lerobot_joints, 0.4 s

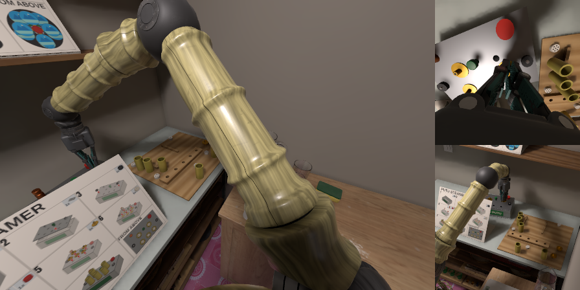R joints 133 1 34 80 -29 -62 39, 822 57 149, -1 0 -100, 0 -100 0, 4. Torso joints 535. Base. Camera 121 -53 572, 66 -50 -56, -60 -80 0
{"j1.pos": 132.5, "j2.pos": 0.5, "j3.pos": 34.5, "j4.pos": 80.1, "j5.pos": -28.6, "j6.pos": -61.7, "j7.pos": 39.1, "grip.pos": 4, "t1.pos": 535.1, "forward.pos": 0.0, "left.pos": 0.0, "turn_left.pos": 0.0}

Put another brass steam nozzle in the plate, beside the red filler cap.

{"j1.pos": 130.7, "j2.pos": -2.2, "j3.pos": 34.7, "j4.pos": 77.5, "j5.pos": -27.8, "j6.pos": -61.0, "j7.pos": 39.9, "grip.pos": 0, "t1.pos": 535.2, "forward.pos": 0.0, "left.pos": 0.0, "turn_left.pos": 0.0}
